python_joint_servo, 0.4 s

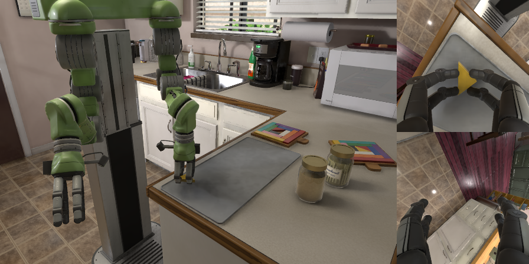R joints 35 -28 63 92 35 -109 26, 468 -464 1089, 51 -35 -79, 72 -32 61, 126, tips 18 -74 147, 18 74 147, -18 74 147, -18 -74 147. L joints -37 -5 85 20 43 -124 25, 453 -81 993, 0 0 -100, -58 81 0, 15, tips 19 18 131, 18 -14 131, -18 -14 131, -18 16 131. Torso joints 807. Base. Camera 1008 -638 1517, -61 68 -41, 75 66 0
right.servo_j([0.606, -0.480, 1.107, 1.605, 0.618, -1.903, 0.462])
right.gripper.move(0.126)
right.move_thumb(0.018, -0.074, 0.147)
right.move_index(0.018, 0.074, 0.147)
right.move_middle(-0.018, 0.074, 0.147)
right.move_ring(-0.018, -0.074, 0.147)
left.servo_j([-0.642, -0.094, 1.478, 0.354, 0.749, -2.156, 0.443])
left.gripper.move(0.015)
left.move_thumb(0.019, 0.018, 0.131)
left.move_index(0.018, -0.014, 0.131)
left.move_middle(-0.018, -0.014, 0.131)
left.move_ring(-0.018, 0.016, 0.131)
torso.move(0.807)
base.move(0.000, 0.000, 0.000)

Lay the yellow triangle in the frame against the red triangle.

right.servo_j([0.606, -0.493, 1.134, 1.589, 0.616, -1.899, 0.460])
left.servo_j([-0.518, -0.221, 1.592, 0.411, 0.792, -2.227, 0.688])
left.gripper.move(0.001)
left.move_thumb(0.019, 0.013, 0.128)
left.move_index(0.018, -0.005, 0.126)
left.move_middle(-0.018, -0.005, 0.126)
left.move_ring(-0.018, 0.005, 0.126)
torso.move(0.805)
